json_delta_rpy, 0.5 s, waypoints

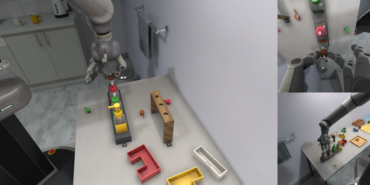R 235 472 157, -11 7 -99, -74 -67 4, 20, tips 0 -21 175, 30 95 176, 0 22 177, -30 97 176. Base. Camera 770 63 578, -53 57 -63, 77 63 -7

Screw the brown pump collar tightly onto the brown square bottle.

{"arm": {"position": {"x": 0.1, "y": 0.2, "z": -5.2}, "rotation": {"roll": -0.1, "pitch": -0.2, "yaw": 0.0}, "grip": 0.04, "thumb": {"thumb_x": 0.0, "thumb_y": 26.0, "thumb_z": -12.0}, "index": {"index_x": 0.0, "index_y": -6.5, "index_z": 2.0}, "middle": {"middle_x": 0.0, "middle_y": -43.0, "middle_z": -24.0}, "ring": {"ring_x": 0.0, "ring_y": -4.0, "ring_z": 1.5}}}
